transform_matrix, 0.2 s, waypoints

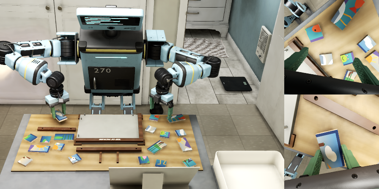R 353 -272 47, 0 0 -100, 58 -81 0, 47. L 405 257 103, 0 0 -100, 74 68 0, 110. Base. Camera 1920 44 1173, -84 6 -54, 5 100 4
right matrix: 0.814 0.581 0.003 0.353 0.581 -0.814 0.002 -0.272 0.003 0.000 -1.000 0.047; gripper: 0.047
left matrix: -0.678 0.735 -0.001 0.405 0.735 0.678 -0.002 0.257 -0.001 -0.003 -1.000 0.103; gripper: 0.110
base: 0.000 0.000 0.000

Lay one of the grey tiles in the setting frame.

right matrix: 0.773 0.634 0.004 0.363 0.634 -0.773 0.002 -0.248 0.004 0.001 -1.000 0.066; gripper: 0.043
left matrix: -0.678 0.735 -0.002 0.405 0.735 0.678 -0.003 0.257 -0.001 -0.003 -1.000 0.102
